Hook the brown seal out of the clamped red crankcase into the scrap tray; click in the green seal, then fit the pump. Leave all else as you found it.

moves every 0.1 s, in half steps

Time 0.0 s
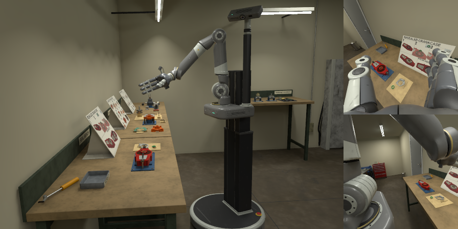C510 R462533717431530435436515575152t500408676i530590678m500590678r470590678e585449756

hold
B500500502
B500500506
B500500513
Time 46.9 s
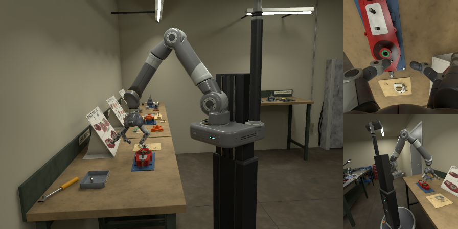C510 R443608635499600501401499513047t500462663i530624657m500533662r470624658e506464615

R494482531507552504500
R496482537507560504500t500502499
R498482544506568506500t500502501
R498486549507576507500t500493505m500498500
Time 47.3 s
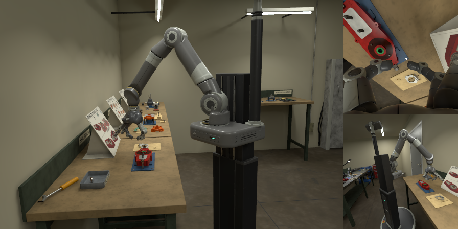C510 R441603644497600507419493559034t500469657i530624657m500526660r470625657e506463612

R502490554507580507500t500503501m500499500
R505496554507582507500t500504500
R507504557505584509500m500501500
R509510558504584510500
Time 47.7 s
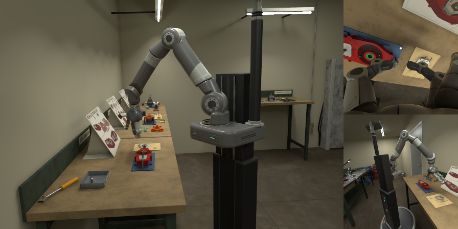C510 R442602657498599513472487595031t500471659i530624657m500525660r470625657e503464610

R513514560503582509500
R513518560503582509500e472520508
R512524558504582510500e469524511
R511528561504582510500
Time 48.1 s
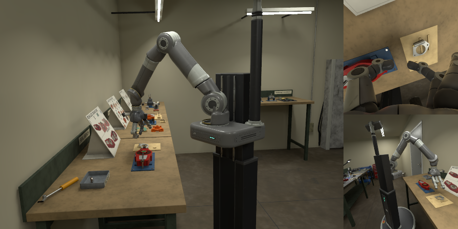C510 R444606670500599515536486592031t500472658i530624657m500526660r470625657e496469611

R510532560503580511500
R505534557501578513500
R500532552501570513500
R495528547501562513500
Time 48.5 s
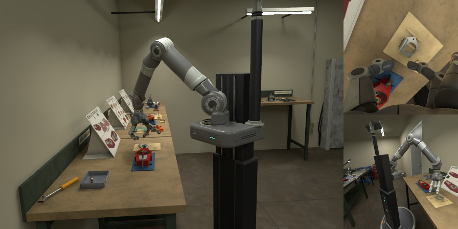C510 R445614683501599515583491555031t500472658i530624657m500526660r470625657e487477615

R494524539503552511500
R492520532503542509500
R492516524501532507500
R493510518501524507500
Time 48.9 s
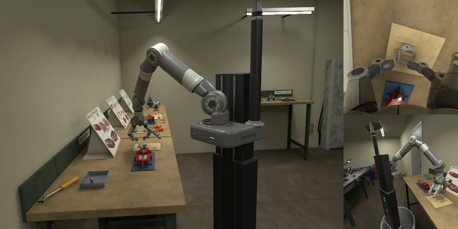C510 R443618690500599516597497523031t500472658i530624657m500526660r470625657e482484617

R497506508501514504500
hold
hold
hold
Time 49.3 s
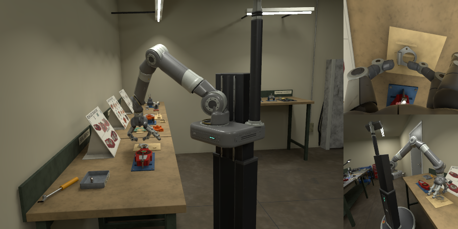C510 R443619691499599516599498517031t500472658i530624657m500526660r470625657e481485617

hold
R500514500t500499499m500499499e501506513
R499530501t500501499i500497503m500496499r500497503e495514518
R499536501t500502500i500501500m500497500r500501500e490518515
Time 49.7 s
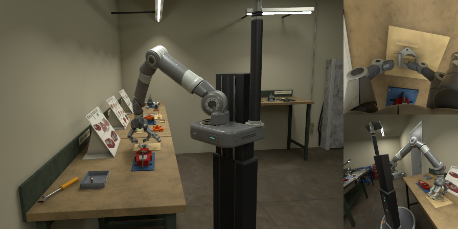C510 R443623692499599516598498517029t500472658i530624658m500524660r470624658e481486619

R500534500t500501500i500500501m500498500r500500501e490518513
R501528499t500503499i500497503m500496499r500497503e493516510
R500518500t500500499i500500499m500499500r500500499e496510507
R500508500t500502499i500498502m500496499r500498502e497504503
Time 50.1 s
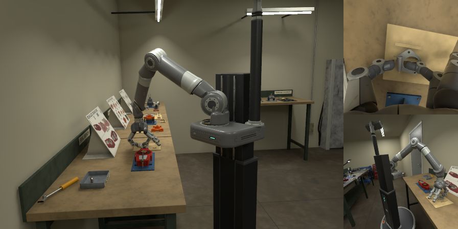C510 R443629692499599516598498517024t500474657i530622659m500521659r470622659e479490621

R501504499499500501500t500500501i500502498m500500501r500502498e499502501
Rt500501501i500502498m500501501
hold
Ri500504497r500503497
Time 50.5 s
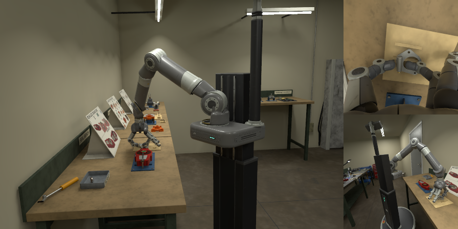C510 R443629692498599516598499517024t500475658i530621661m500522660r470621660e479490622

Rm500501500
Rt500504500i500504497m500496500r500504497
Rt500505500m500495500
Rt500505500
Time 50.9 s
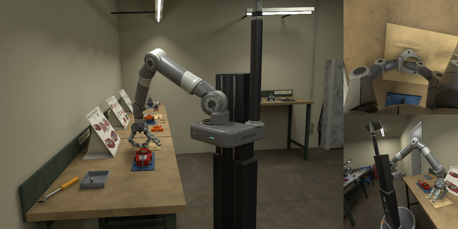C510 R443629692498599515598499517017t500478658i530625657m500519660r470624658e479490622

Rt500504500m500495500
Rt500503500m500495500
Rt500503500m500495500
Rt500499500m500499500
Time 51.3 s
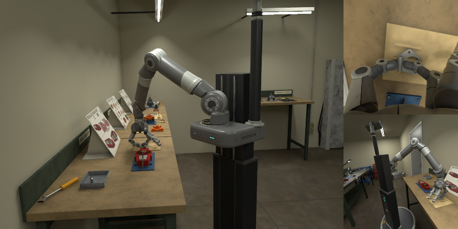C510 R443629692498599516598499517011t500481658i530624658m500515661r470625657e479490622

Rt500501498i500500499m500496497r500498501
Rt500503497i500496503m500493495r500493506
Rt500505497i500492506m500491495r500493506
Ri500492506m500491495r500492506
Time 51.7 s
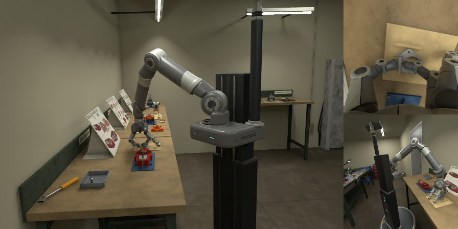C510 R443629692498599515598499517011t500480657i530614666m500514660r470619662e479490622

Rt500506497i500495504m500490495r500492506
Ri500498501r500492506
Ri500499500r500492505
Rr500492505
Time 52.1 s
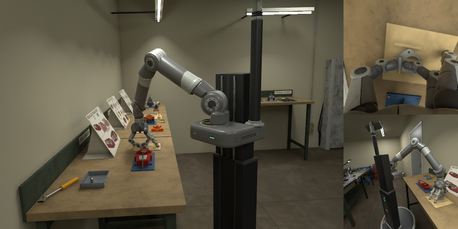C510 R443629692499599515598499517011t500480657i530608670m500514660r470612667e479490621

R499498499i500495503r500492505
R499484499i500493504r500492505
R500468500501498501500i500493504r500492505
R503456494500488500500r500492505
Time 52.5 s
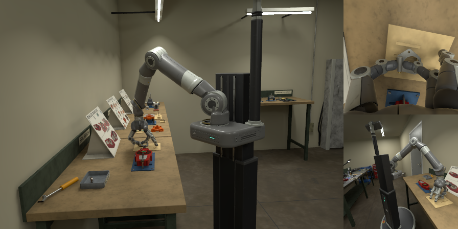C510 R443624691498599516598499519011t500480657i530602673m500515660r470604672e480488620

R504454487500478500500i500496502r500491504
R506464480500466497500
R510476473500452494500
R511480465500442494500i500497501r500497501
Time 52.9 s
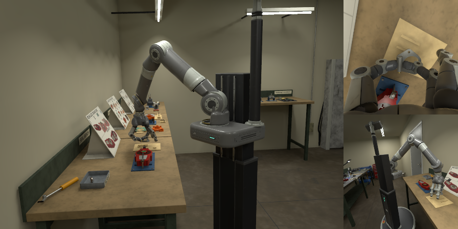C510 R445617686496599515587496549011t500480657i530599675m500515660r470596675e487480619

R514480459500434494500
R516480454499430493500
R517482448497428494500t500506498i500498501
R517484448497426494500e551466510
